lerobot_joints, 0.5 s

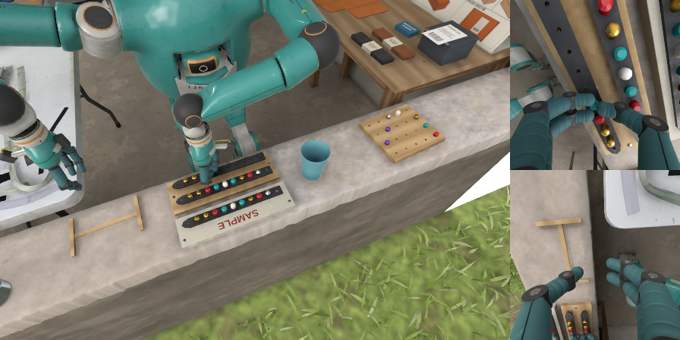R joints 90 117 -62 126 107 -78 -146, 380 -397 123, -1 1 -100, -100 0 1, 33, tips 0 -25 145, 12 24 146, -12 24 147. L joints 123 26 -88 94 -88 78 70, 428 -88 27, 0 0 -100, 91 -42 0, 2, tips 0 10 129, 12 -8 129, -12 -8 129. Torso joints 331. Base. Camera 901 -101 679, -55 16 -82, 36 93 -5
{"right_j1.pos": 90.1, "right_j2.pos": 117.5, "right_j3.pos": -61.8, "right_j4.pos": 126.1, "right_j5.pos": 106.7, "right_j6.pos": -77.6, "right_j7.pos": -146.1, "right_grip.pos": 26, "right_thumb_x.pos": 0.0, "right_thumb_y.pos": -25.4, "right_thumb_z.pos": 145.1, "right_index_x.pos": 11.5, "right_index_y.pos": 24.2, "right_index_z.pos": 146.3, "right_middle_x.pos": -11.5, "right_middle_y.pos": 24.4, "right_middle_z.pos": 146.6, "left_j1.pos": 122.6, "left_j2.pos": 26.3, "left_j3.pos": -87.7, "left_j4.pos": 94.5, "left_j5.pos": -88.2, "left_j6.pos": 77.9, "left_j7.pos": 69.7, "left_grip.pos": 1, "left_thumb_x.pos": 0.0, "left_thumb_y.pos": 10.5, "left_thumb_z.pos": 128.6, "left_index_x.pos": 11.5, "left_index_y.pos": -8.1, "left_index_z.pos": 129.1, "left_middle_x.pos": -11.5, "left_middle_y.pos": -8.3, "left_middle_z.pos": 129.3, "t1.pos": 331.3, "forward.pos": 0.0, "left.pos": 0.0, "turn_left.pos": 0.0}

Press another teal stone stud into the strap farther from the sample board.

{"right_j1.pos": 90.2, "right_j2.pos": 117.6, "right_j3.pos": -61.7, "right_j4.pos": 126.1, "right_j5.pos": 106.8, "right_j6.pos": -77.7, "right_j7.pos": -146.1, "right_grip.pos": 26, "right_thumb_x.pos": 0.0, "right_thumb_y.pos": -26.2, "right_thumb_z.pos": 145.1, "right_index_x.pos": 11.5, "right_index_y.pos": 23.6, "right_index_z.pos": 146.4, "right_middle_x.pos": -11.5, "right_middle_y.pos": 24.5, "right_middle_z.pos": 146.5, "left_j1.pos": 122.8, "left_j2.pos": 26.4, "left_j3.pos": -87.6, "left_j4.pos": 94.7, "left_j5.pos": -87.8, "left_j6.pos": 78.1, "left_j7.pos": 69.8, "left_grip.pos": 7, "left_thumb_x.pos": 0.0, "left_thumb_y.pos": 14.3, "left_thumb_z.pos": 129.3, "left_index_x.pos": 11.5, "left_index_y.pos": -13.1, "left_index_z.pos": 130.1, "left_middle_x.pos": -11.5, "left_middle_y.pos": -13.2, "left_middle_z.pos": 130.2, "t1.pos": 331.0, "forward.pos": 0.1, "left.pos": -0.1, "turn_left.pos": 0.0}
